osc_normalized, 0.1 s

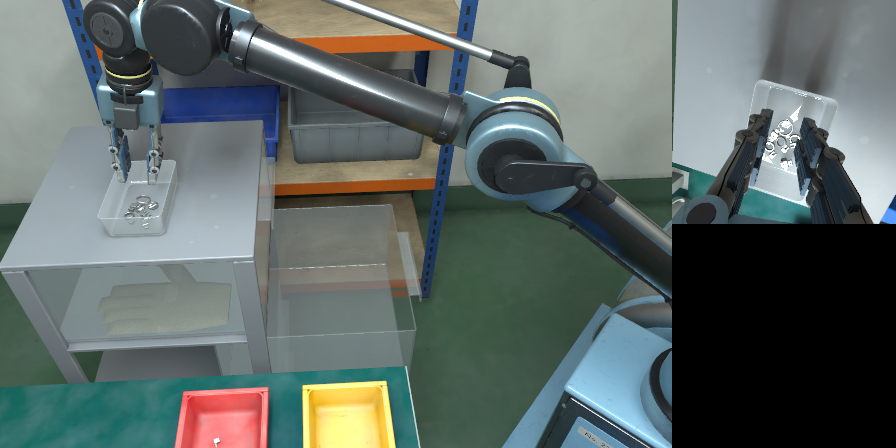R 704 -877 954, 9 -14 -99, -70 69 -16, 34. Camera 1043 -136 1513, -54 -49 -68, -67 75 -1

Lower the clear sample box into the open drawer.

[0.018, 0.026, 0.005, 0.000, 0.000, 0.000, 0.43]
